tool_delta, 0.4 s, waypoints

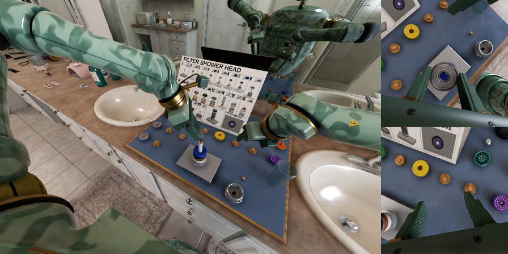R 210 351 294, -4 88 47, 100 0 7, 64. L 20 300 283, 47 88 1, 3 -1 -100, 44. Base. Camera 492, 0 71 71, 100 0 0

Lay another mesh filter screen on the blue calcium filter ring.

R499501504500500500500 L508516512497501504497
